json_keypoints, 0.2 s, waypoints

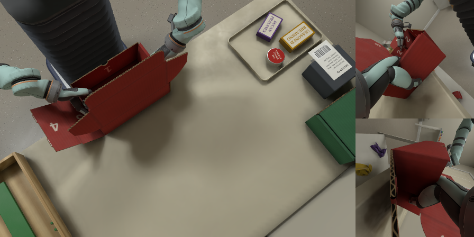R 489 -123 46, 83 -1 -56, 1 100 0, 0, tips 9 34 103, 14 43 105, 5 38 52. L 473 114 22, 9 -15 -98, 2 99 -15, 18, tips 13 -34 103, 17 -64 105, 3 -65 105. Base. Camera 863 -96 966, -23 17 -96, 59 81 1
{"right": {"points": [389.2, -121.8, 112.6, 488.9, -132.9, 46.0, 489.1, -112.9, 46.0], "thumb": [9.4, 33.8, 103.5], "index": [14.0, 43.3, 105.1], "middle": [5.5, 37.9, 52.4]}, "left": {"points": [462.7, 132.8, 139.6, 473.5, 132.7, 18.6, 472.9, 95.6, 24.4], "thumb": [13.4, -34.1, 103.4], "index": [17.4, -64.0, 104.9], "middle": [3.4, -64.6, 104.7]}, "base": [0.0, 0.0, 0.000]}

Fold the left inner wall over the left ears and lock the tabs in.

{"right": {"points": [389.5, -121.8, 111.5, 489.1, -132.8, 44.9, 489.3, -112.8, 44.9], "thumb": [11.4, 55.6, 92.8], "index": [18.1, 20.6, 92.9]}, "left": {"points": [463.4, 132.6, 139.3, 473.7, 123.9, 19.6, 473.3, 101.6, 23.3], "thumb": [15.8, -55.3, 93.0], "index": [17.2, -52.4, 102.5], "middle": [3.4, -60.6, 103.7]}}
